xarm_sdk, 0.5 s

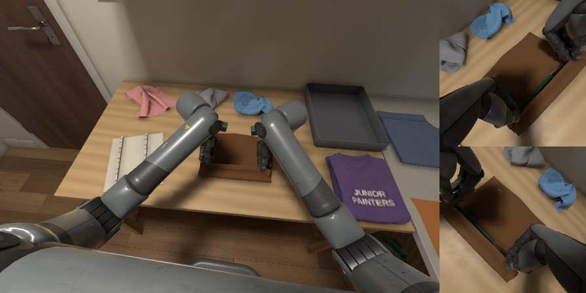R 483 -88 48, -55 -3 -84, 82 20 -54, 0, tips 16 37 125, 24 50 125, 6 50 126, -13 48 121. L 477 98 51, -56 -3 -83, -82 15 55, 0, tips 16 -38 125, 24 -48 124, 6 -50 125, -13 -47 121. Base. Head 8 55. Camera 122 10 650, 57 8 -82, 14 -99 0
right.set_servo_cartesian([482.7, -87.8, 48.5, -147.0, -4.8, 100.6])
right.set_gripper_position(0)
right.move_thumb(16.1, 37.2, 125.1)
right.move_index(23.7, 50.2, 124.8)
right.move_middle(5.6, 49.9, 126.0)
right.move_ring(-12.6, 47.9, 121.2)
left.set_servo_cartesian([477.2, 98.1, 50.7, 146.7, -6.1, -96.3])
left.set_gripper_position(0)
left.move_thumb(16.2, -38.1, 124.7)
left.move_index(23.5, -47.6, 123.9)
left.move_middle(5.6, -49.5, 124.9)
left.move_ring(-12.6, -47.5, 120.8)
base.move(0.0, 0.0, 0.0)
head.move(7.9, 55.1)

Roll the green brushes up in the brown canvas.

right.set_servo_cartesian([496.0, -88.8, 38.5, -143.1, -5.2, 99.8])
right.move_thumb(18.3, 57.1, 118.6)
right.move_index(22.8, 40.5, 121.0)
right.move_middle(5.6, 43.2, 122.7)
right.move_ring(-13.1, 48.0, 121.2)
left.set_servo_cartesian([489.9, 99.2, 41.4, 143.0, -6.4, -95.9])
left.move_thumb(18.7, -55.7, 118.4)
left.move_index(22.7, -39.9, 120.8)
left.move_middle(5.6, -45.0, 122.7)
left.move_ring(-12.2, -48.1, 120.5)
